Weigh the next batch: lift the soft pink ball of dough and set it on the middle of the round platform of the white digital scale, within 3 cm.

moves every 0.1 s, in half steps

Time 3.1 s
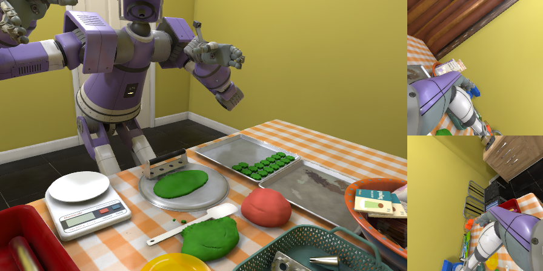C521 R426503397585511449449539423096t515488623i521606624m504606625r487607622e348542447 L510521451478500403403498522096t515512623i521394624m504394625r487393622e532573544

hold
Lt500501499i500498499
Lt500508497i500491496m500495498r500498499
Lt499515492i500485492m500486492r500491495
Lt501520487i500479486m500484489r500485490
Lt501517486i500482485m500485488r500483488
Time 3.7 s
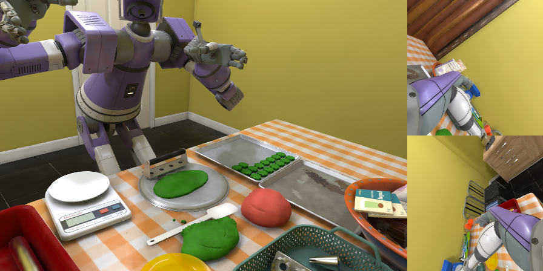C521 R426503397585511449449539423096t515488623i521606624m504606625r487607622e348542447 L510522451478500403403498522096t515526616i521381618m504382618r487384617e532573544

Lt500510491
Lm500492494r500492494
Lt499501498r500495495
hold
L508514491504500499500r500498498
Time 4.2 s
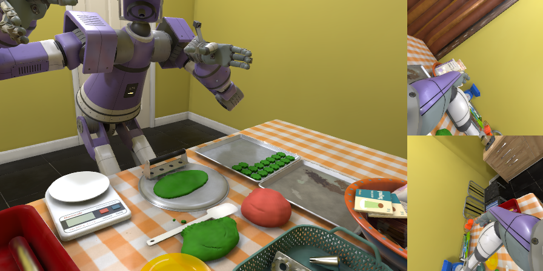C521 R426503397585511449449539423096t515488623i521606624m504606625r487607622e348542447 L510522451478500403403498522096t515536606i521371607m504370609r487370605e532573544

L524536479511498497500
L541558464518496493500
L552572456525494491500e510492513
L556578452531494488500e513484504
L559582449537492488500e511480491
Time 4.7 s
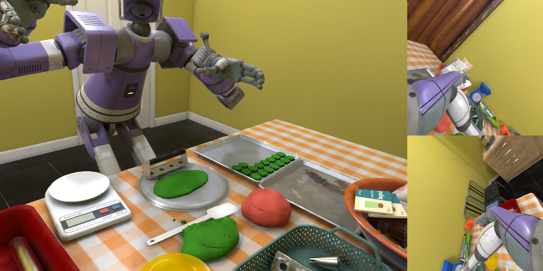C521 R426503397585511449449539423096t515488623i521606624m504606625r487607622e348542447 L521536442482518403402501519096t515536606i521370607m504369608r487369604e533572547

L556582449537492488500e507480482
L555578450537492488500e504478473
L555578450538492487500e500478466
L553580449538492487500e495478459
L552582447538492487500e491478455
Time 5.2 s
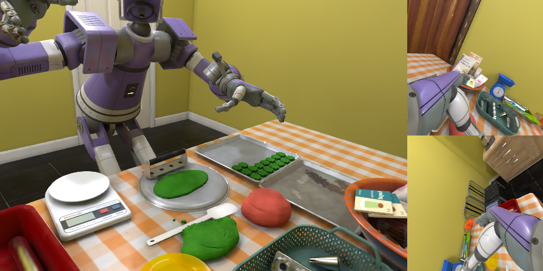C521 R426503397585511449449539423096t515488623i521606624m504606625r487607622e348542447 L536559429492550414401506513096t515536606i521370607m504369608r487369604e534567540

L548586449537492488500e484482451
L543588450531492488500e478488451
L538590453527494490500e473494451
L529582462518496493500e473500459
L521574467510498496500
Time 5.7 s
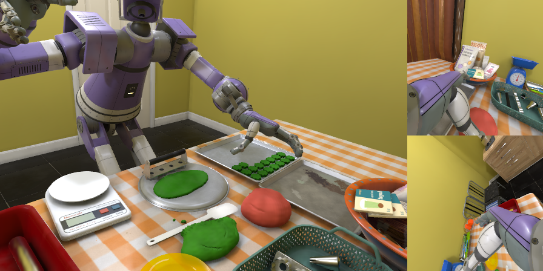C521 R426503397585511449449540423096t515488623i521606624m504606625r487607622e348542447 L547582417501571430401512510096t515536606i521370607m504369608r487369604e529564528

L511552480
L504524493
hold
L500500500
hold
hold
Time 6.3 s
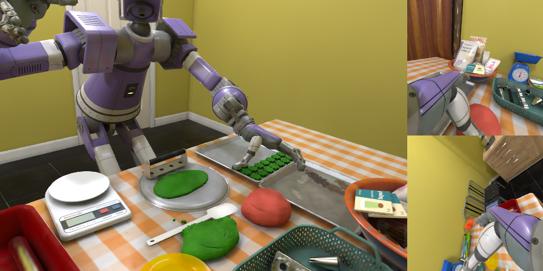C521 R426504397585511449449539423096t515488623i521606624m504606625r487607622e348542447 L548589415502572431401513510096t515536606i521370607m504369608r487369604e526566526

L500512494
L498530484
L498548476500500503500
L498558470
L500560472
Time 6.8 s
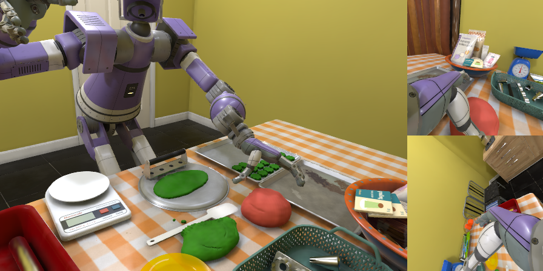C521 R426504397585511449449539423096t515488623i521606624m504606625r487607622e348542447 L548599409501572431401511510096t515536606i521370607m504369608r487369604e521567522

L497554475
L498546479
L500536483500498500500e477494475
L500522489
L500508494
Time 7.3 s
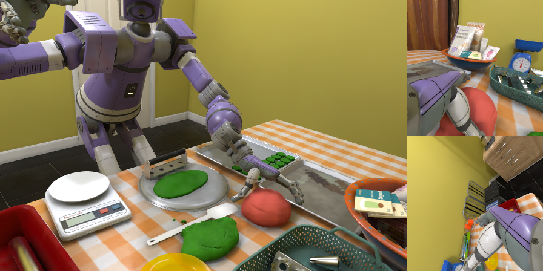C521 R426504397585511449449539423096t515488623i521606624m504606625r487607622e348542447 L548608405501572431401511510096t515536606i521370607m504369608r487369604e515567515

hold
hold
Lt499500501i501501502m500501502r499501502
Lt492492508i502504504m500503505r498503505
Lt492483512m500507505r499509506
Lt490484510i501510506m499511505r499511506
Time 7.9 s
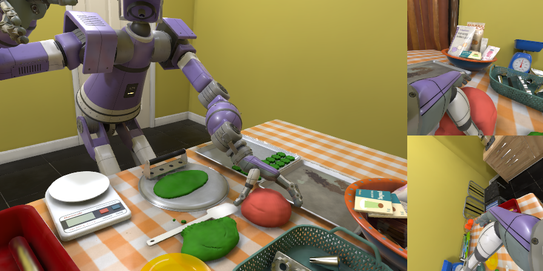C521 R426503397585511449449539423096t515488623i521606624m504606625r487607622e348542447 L548608405502572431401511509096t508526615i523374611m504375613r486375610e514567515

Lt490482507i500510505m499511504r497511506
Lt493478507i500509505m499509504r496512505
Lt497478506i499508504m500508504r497512504
Li499507504m500508504r499512504
Lt499486503i499508504m500508503r501511503
